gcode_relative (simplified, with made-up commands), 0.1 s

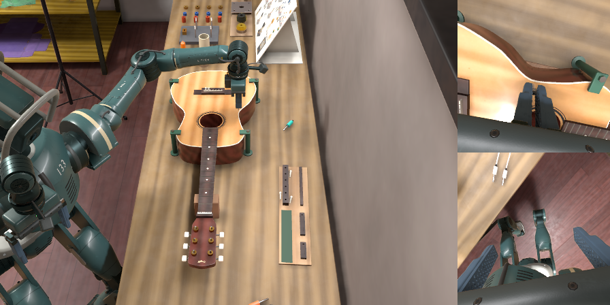R 324 -139 1152, 0 0 -100, 0 -100 0, 110. L 223 710 937, -1 1 -100, 59 -81 -1, 7. Base. Camera 1122 -474 2132, -45 56 -69, 79 61 -2

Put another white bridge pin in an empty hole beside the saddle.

T2 G91 G1 X-20.2 Y5.4 Z2.7
